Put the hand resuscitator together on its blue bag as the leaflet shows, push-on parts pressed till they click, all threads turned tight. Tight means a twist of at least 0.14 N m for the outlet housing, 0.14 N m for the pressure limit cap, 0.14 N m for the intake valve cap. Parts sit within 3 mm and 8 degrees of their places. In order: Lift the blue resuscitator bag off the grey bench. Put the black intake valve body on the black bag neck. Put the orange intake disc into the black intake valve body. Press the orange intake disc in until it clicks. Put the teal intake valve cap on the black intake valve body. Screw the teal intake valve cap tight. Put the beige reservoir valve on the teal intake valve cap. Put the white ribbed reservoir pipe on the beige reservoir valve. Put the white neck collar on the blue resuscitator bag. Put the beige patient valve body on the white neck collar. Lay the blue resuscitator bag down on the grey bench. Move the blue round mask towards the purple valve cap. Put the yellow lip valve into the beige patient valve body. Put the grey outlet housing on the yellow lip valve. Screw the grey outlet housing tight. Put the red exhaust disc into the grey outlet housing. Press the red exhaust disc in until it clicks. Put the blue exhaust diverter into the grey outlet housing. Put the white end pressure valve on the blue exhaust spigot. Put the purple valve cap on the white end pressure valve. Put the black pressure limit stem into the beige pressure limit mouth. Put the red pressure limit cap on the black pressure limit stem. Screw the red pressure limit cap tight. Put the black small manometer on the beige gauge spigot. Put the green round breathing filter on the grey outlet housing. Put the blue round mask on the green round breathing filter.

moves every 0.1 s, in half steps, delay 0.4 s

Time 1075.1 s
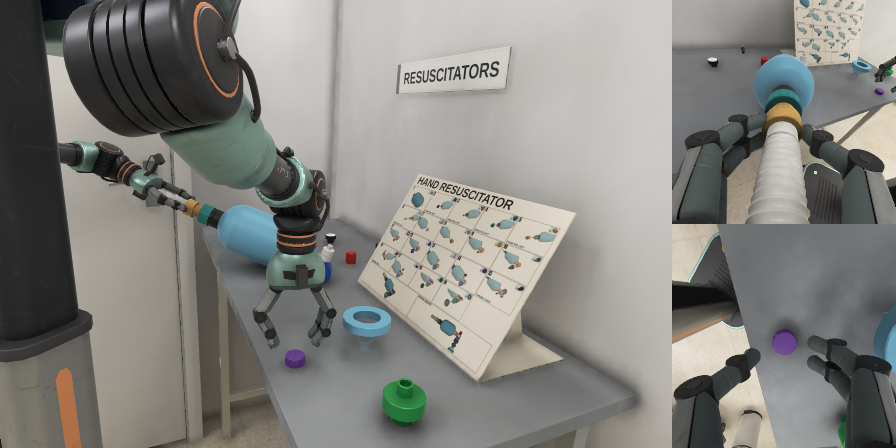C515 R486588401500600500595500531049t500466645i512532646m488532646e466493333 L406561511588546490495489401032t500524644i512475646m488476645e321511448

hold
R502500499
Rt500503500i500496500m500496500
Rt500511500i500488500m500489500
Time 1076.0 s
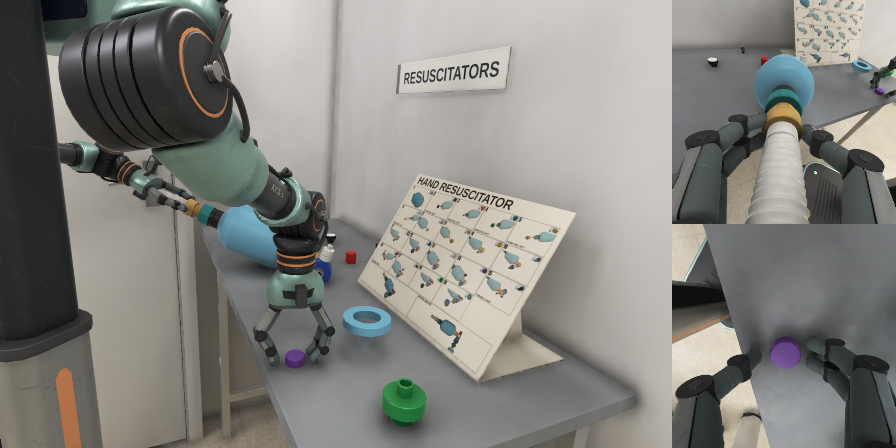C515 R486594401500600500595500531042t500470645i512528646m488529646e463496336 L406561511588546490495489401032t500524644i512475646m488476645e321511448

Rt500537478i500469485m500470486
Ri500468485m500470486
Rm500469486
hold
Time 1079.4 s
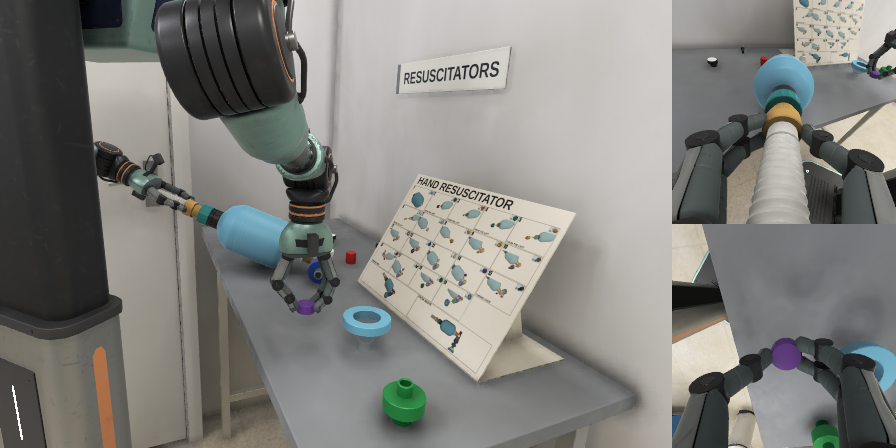C515 R489579417500600500594500535021t500481643i512519646m488519645e476489345 L406561510588546490495489401032t500525644i512475646m488476645e321510448

L502498463500504500500 B517504508
L501500466500504500500 B517504508
L501498468500504500500 B517504508
L502498470500504500500 B516503507
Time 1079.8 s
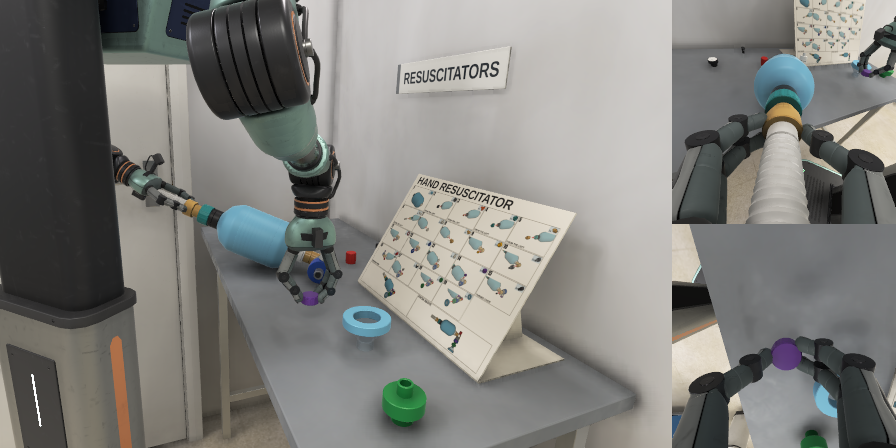C515 R490579426500600500593500537021t500481643i512519646m488519645e479489354 L406561510588546490495489401032t500525644i512475646m488476645e321509448

L502498470500504500500 B515503506
Rt500534481 L500498470500504500500 B514503506
L503498471 B513503506
L501498474 B512503506
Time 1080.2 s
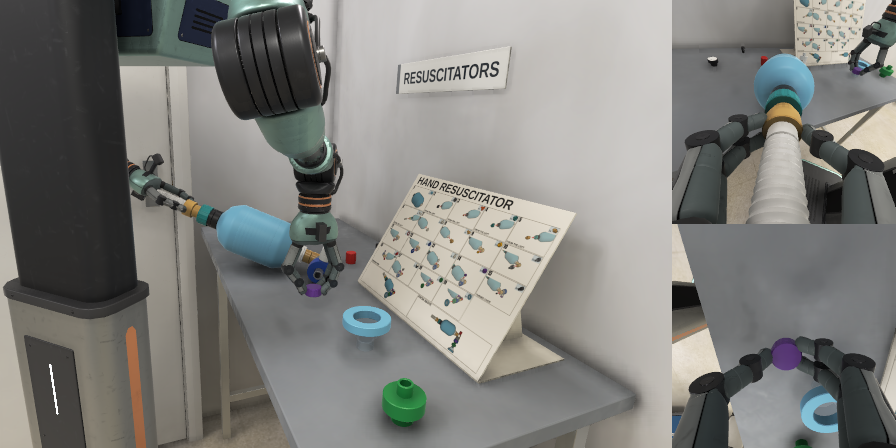C515 R491579435500600500592500539021t500481643i512519646m488519645e482489362 L406561510588546491495489401032t500524644i512475646m488476645e322507448

L500498477500502500500 B511503505
L502498480500504500500 B510502505
L500498483 B508502504
L502498487 B507502503
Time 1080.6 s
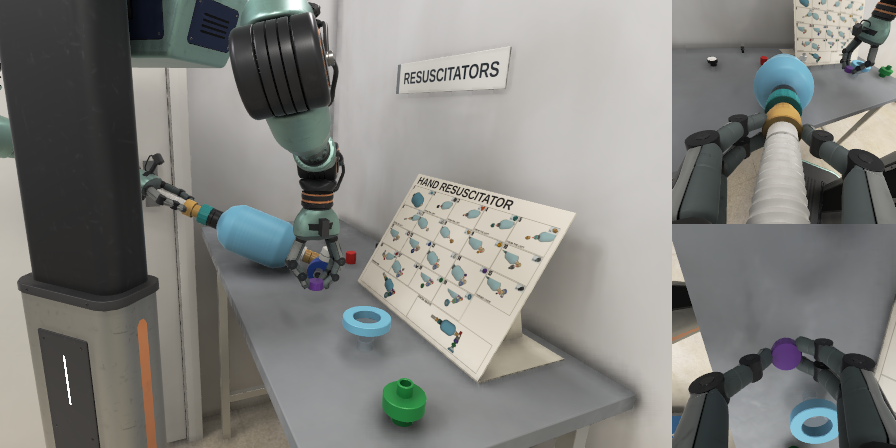C515 R492579442500600500591500540021t500481643i512519646m488519645e484489370 L406561510588546490495489401032t500524644i512475646m488476645e322506448

L500498489 B505501502
L499498492 B504500502
L500498494
hold
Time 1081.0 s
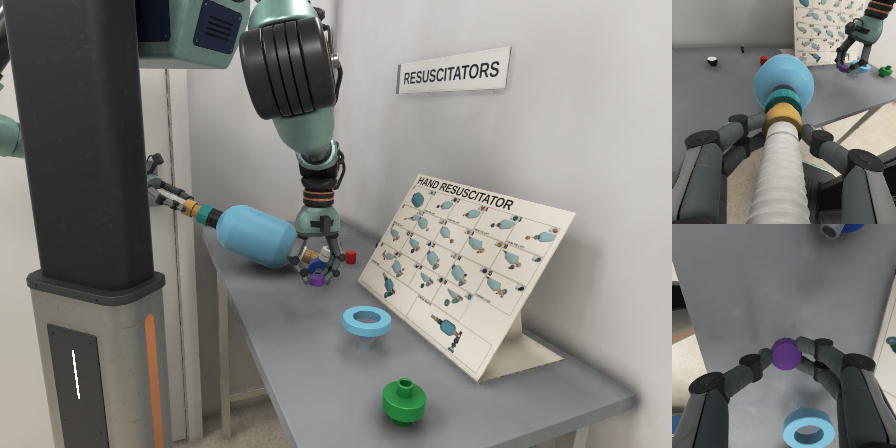C515 R492579448500600500591500542021t500481643i512519646m488519645e486489375 L406561510588546490495489401032t500525644i512475646m488476645e323505448

hold
R507496527501500508500
R516492558502500518500
R531482587503498527500
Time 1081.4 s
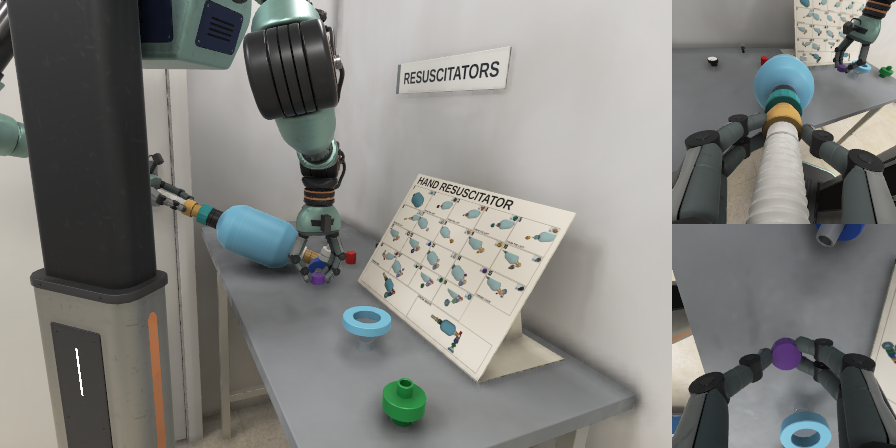C515 R493579449500600500591500542021t500481643i512519646m488519645e486489377 L406561510588546491495489401032t500524644i512475646m488476645e323505448

R539468599502498531500
R547448604502498531500
R545438592501500527500
R537444568501500521500
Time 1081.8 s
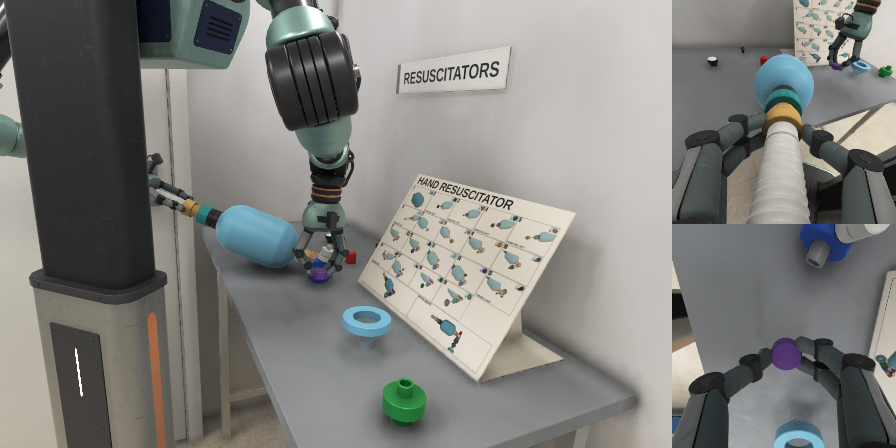C515 R494578456492600501590507542021t500481643i512519646m488519645e492491381 L405561509588546491495489401032t500525644i512475646m488476645e324505448

R524456545501500515500
R510474522
hold
R497498499
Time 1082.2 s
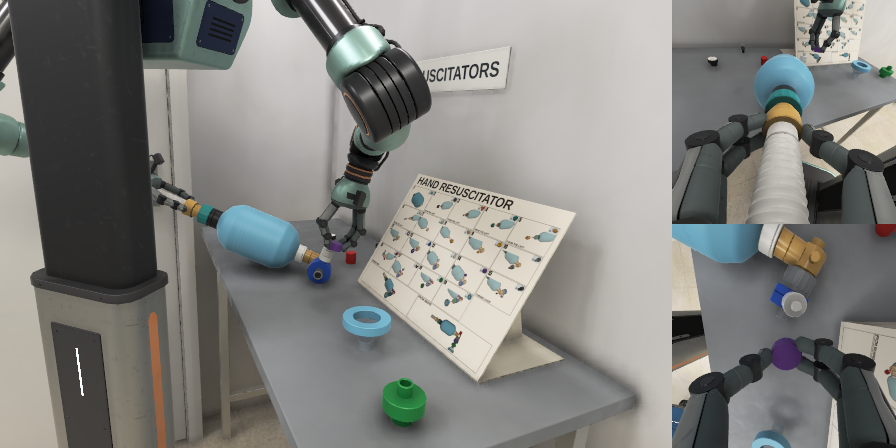C515 R503568476472596502587524543021t500481643i512519646m488519645e515493396 L406561510588546490495489401032t500524644i512475646m488476645e323505448

hold
R498502501503500501500
R488512515506502500500
R477524525511504500500
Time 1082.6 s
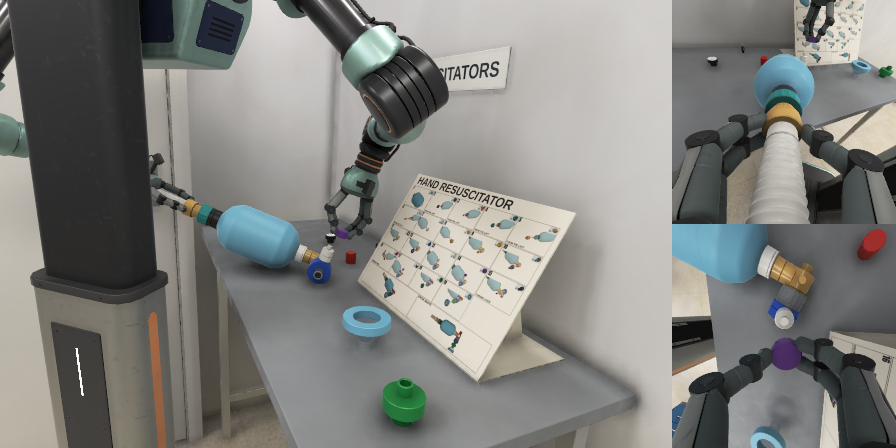C515 R505563481468595502586528543021t500481643i512519646m488519645e522492402 L406561510588546490495489401032t500525644i512475646m488476645e323505448

R473528526511504500500
R479524518508502499500
R487512511
hold
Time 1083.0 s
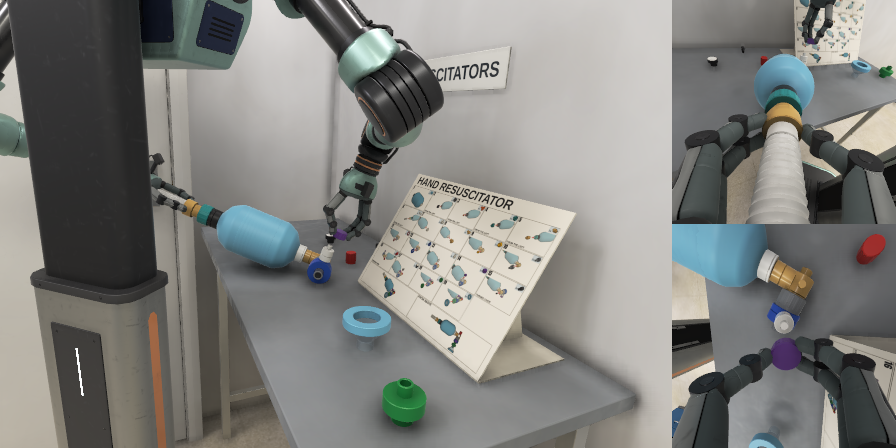C515 R504565482468595505586527543021t500481643i512519646m488519645e520493402 L406561510588546490495489401032t500524644i512475646m488476645e323505448

hold
hold
R499500498
R499502498500502500500
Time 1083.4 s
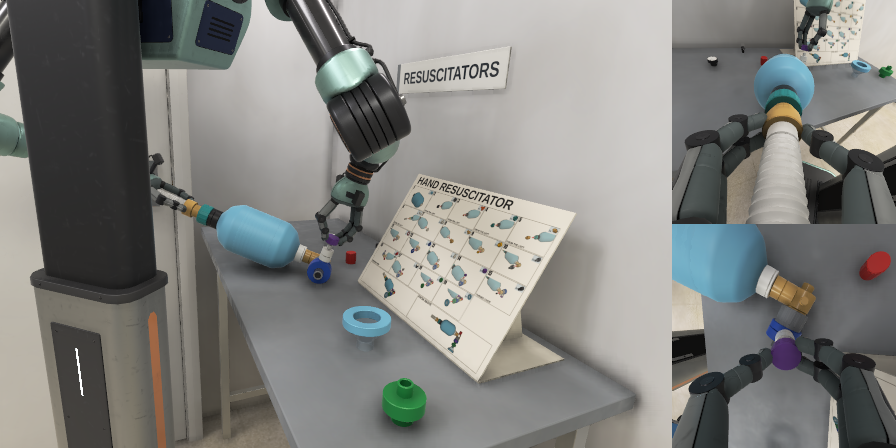C515 R500569486468594510587525544021t500481643i512519646m488519645e511501402 L406561510588546490495489401032t500525644i512475646m488476645e324505448

R498504501
R498506501
R496508499
R496510499
R496510499
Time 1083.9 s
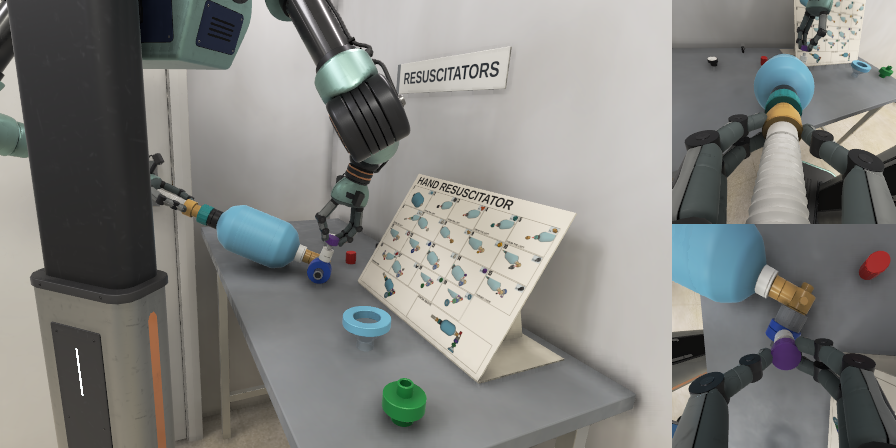C515 R500570486468594510587525543021t500481643i512519646m488519645e510501402 L406561510588546490495489401032t500525644i512475646m488476645e323505448

R496508499
R496508499
R496508499
R497508499
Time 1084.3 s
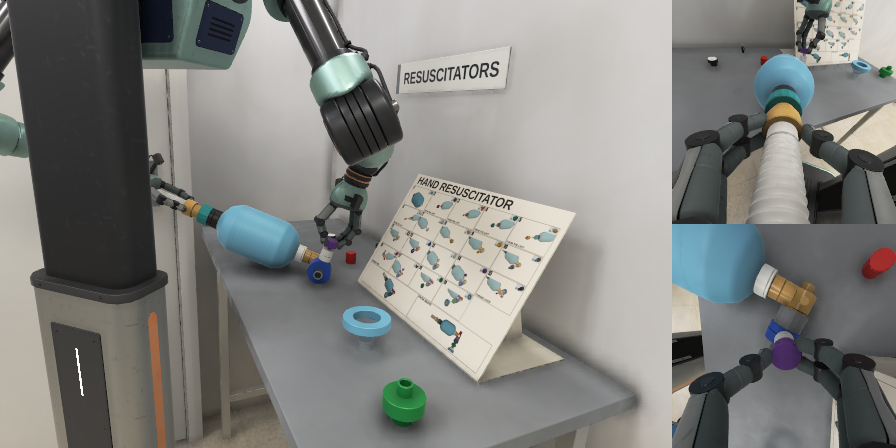C515 R500572486468594510587525543021t500481643i512519646m488519645e508502403 L406561510588546490495489401032t500524644i512475646m488476645e323505448

R497510499
R496514499t500533482m500470485
R494516500
R494518500t500535479i500471486m500472487
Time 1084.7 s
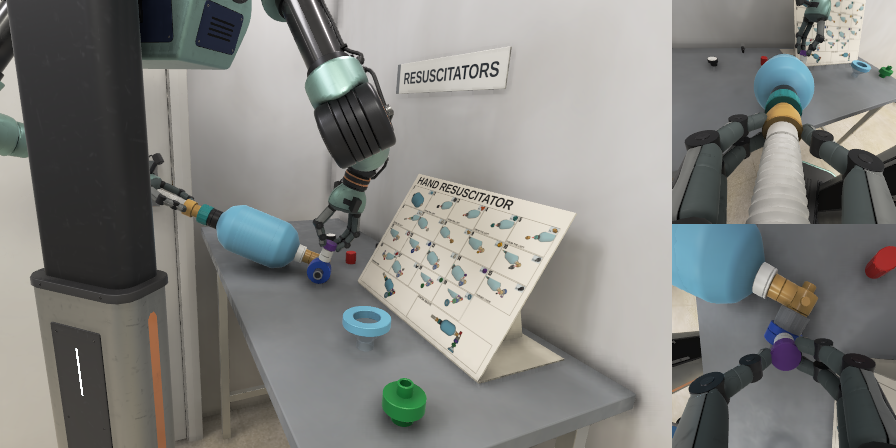C515 R499573486468594510587525543021t500481643i512519646m488519645e506504403 L406561510588546490495489401032t500524644i512475646m488476645e323505448

R494520500
R494522500t500536478i500470486m500471487
hold
hold
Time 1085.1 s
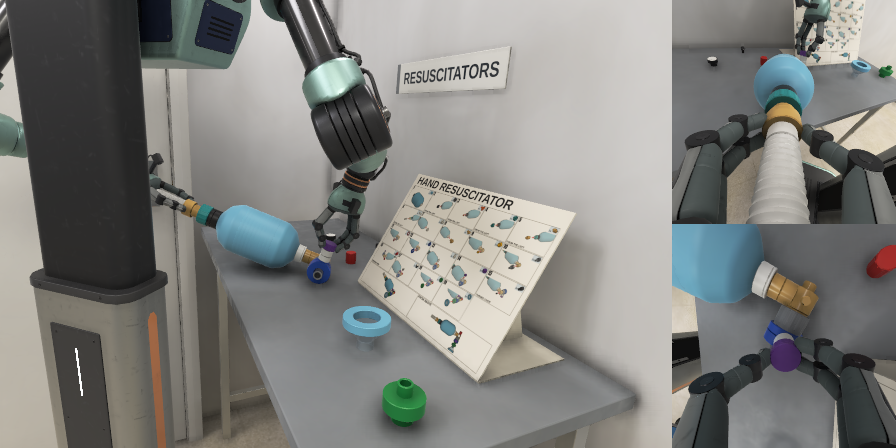C515 R499574486468594510587524543020t500481643i512518645m488518645e505504404 L406561509588546491495489401032t500524644i512475646m488476645e323505448

R500504500
R506488500
R506486500
R504486501500500500500
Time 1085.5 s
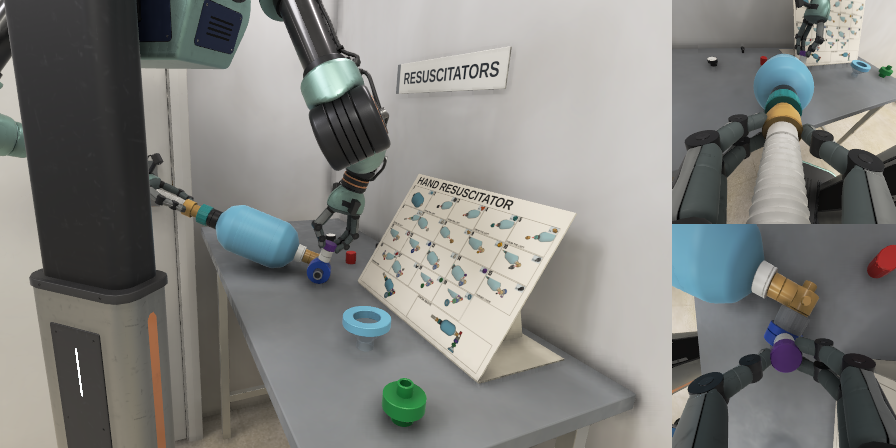C515 R498574486469594511587524543020t500482643i512519645m488519645e504505404 L405561509588546491495489401032t500525644i512475646m488476645e323505448

hold
hold
hold
hold
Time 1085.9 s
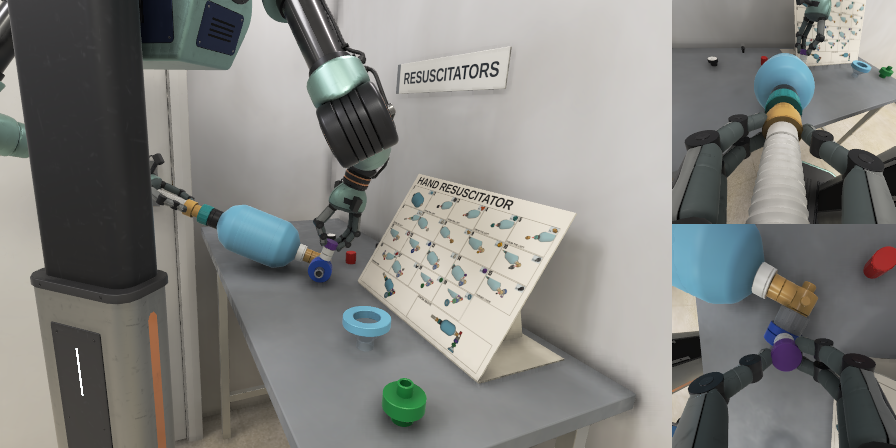C515 R499573486468594510587525543020t500482643i512519646m488519645e507504403 L406561510588546490495488401032t500525644i512475646m488476645e324505448

hold
R500500500t500519492i500483494m500484494
R499500498t500499500i500499500m500499500
Rt500499500i500501500m500501500
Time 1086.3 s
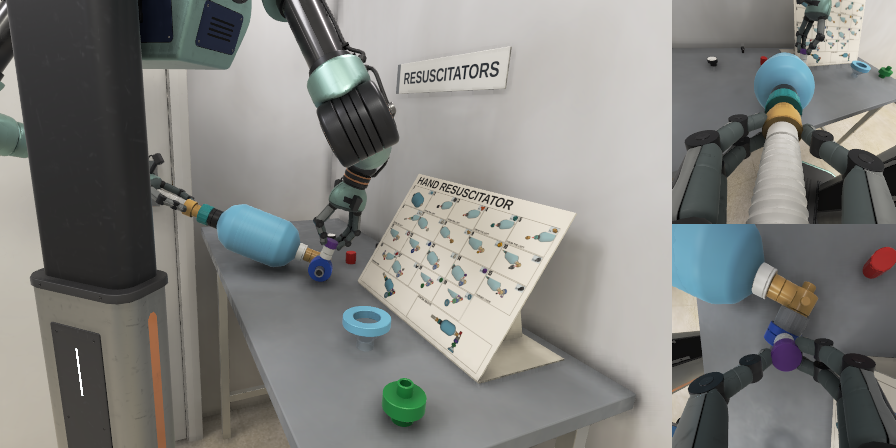C515 R499572486469594510587524543020t500482643i512519646m488519645e507503403 L406561510588546490495488401032t500525644i512475646m488476645e324505448

R499498498t500498500i500503500m500502500
Rt500498500i500503500m500503500
R500496500t500493501i500509500m500508500
R502490499t500490501m500509500
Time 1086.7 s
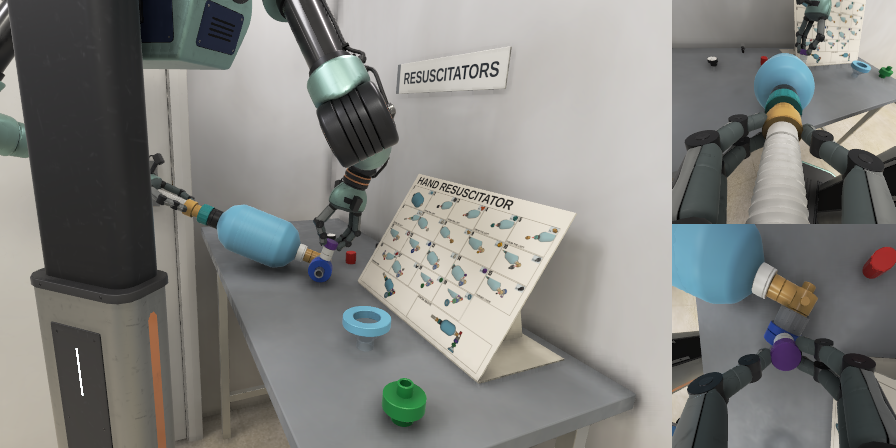C515 R499573486468594510587525543024t500479644i512520646m488520646e507503403 L406561510588546490495488401032t500525644i512475646m488476645e324505448

R504484499t500493501m500507500
R508472497t500496501
R511464496
R509472497
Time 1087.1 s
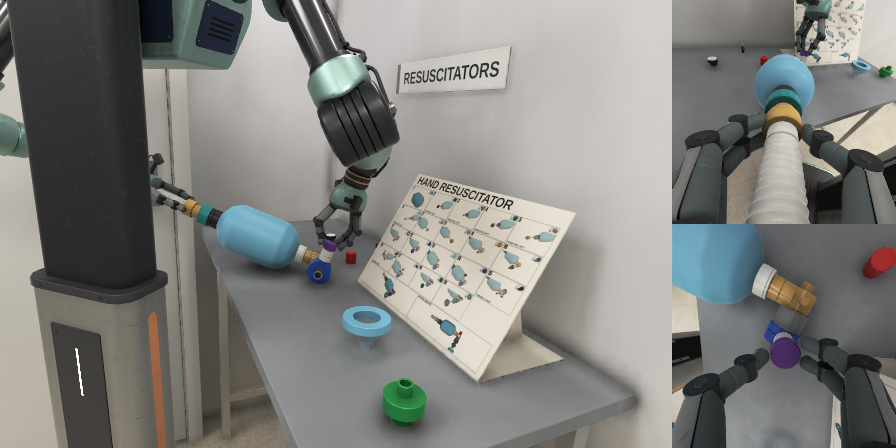C515 R500572486468594510587525543035t500474644i512526647m488526646e507503403 L406561510588546490495489401032t500525644i512475646m488476645e324505448

R504488499
hold
R498498501
hold
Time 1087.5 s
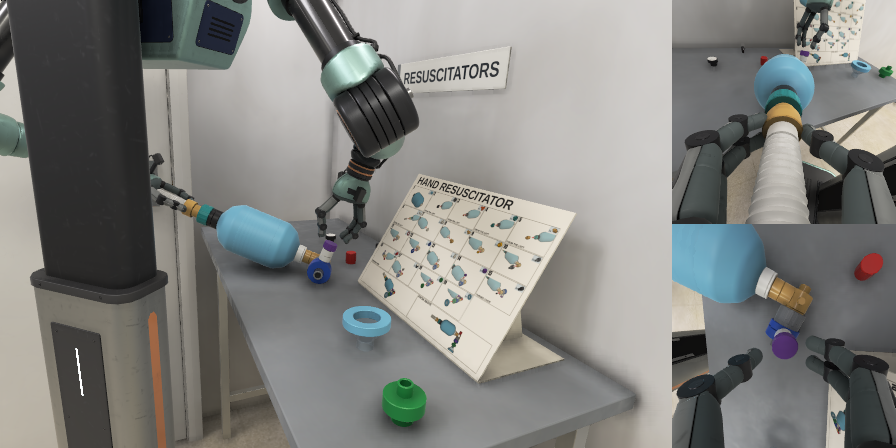C515 R502567486469594510587524543045t500469645i512531647m488531646e513499402 L406561510588546490495489401032t500525644i512475646m488476645e324505448

hold
hold
R498498501
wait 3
R506488500t500505500i500495500m500496500
R513476500501502497500
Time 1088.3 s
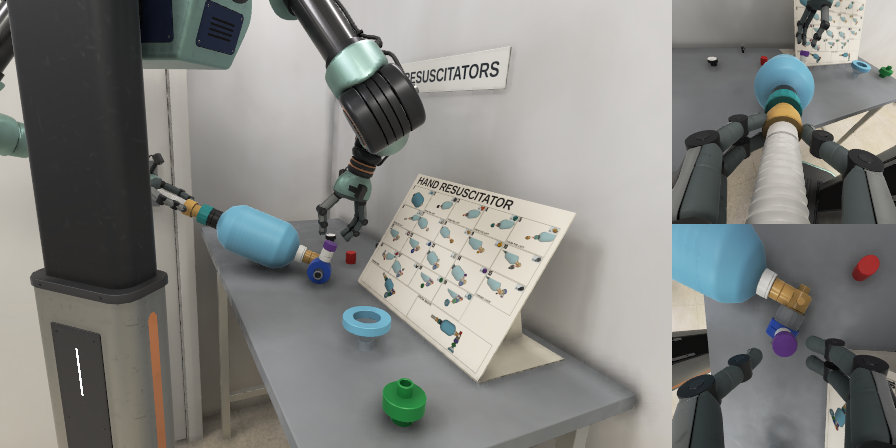C515 R502566486468594510587525543045t500468645i512531647m488531646e515498402 L406561510588546490495489401032t500525644i512475646m488476645e323505448

R520468503t500505500i500495500m500496500
R525466510501504497500t500504500i500496500m500496500 L499498498502500499500
R527474522504508499500t500501500i500499500m500500501 L499498498509504497500
R528484531505512496500t500510497i500492498m500493499 L499498496517506494500
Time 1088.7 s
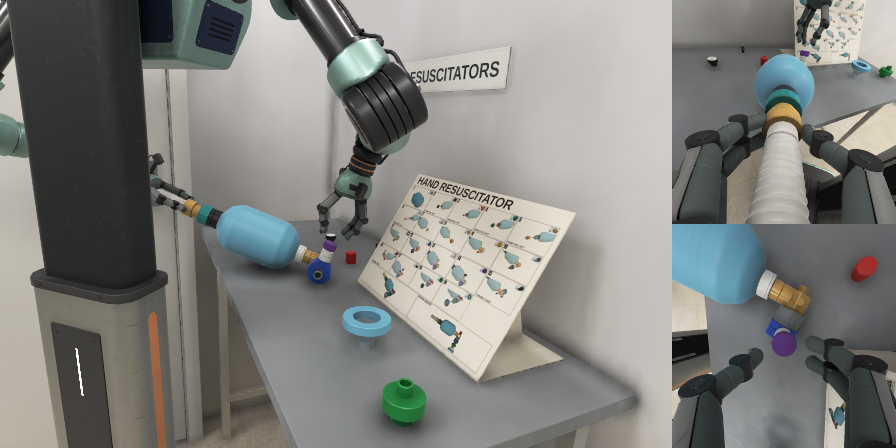C515 R502565486469594510587524543041t500471645i512529647m488529646e516497402 L406561510588546490495489401032t500525644i512475646m488476645e323505448

R531494540505514496500t500501500i500499500m500497500 L496500495525508493500
R533500546505514496500t500509498i500493498m500492498 L497498492531510491500
R533506552505516496500t500496502i500502501m500501501 L497498492535512490500
R533508556504518494500t500496501 L497498492534512488500
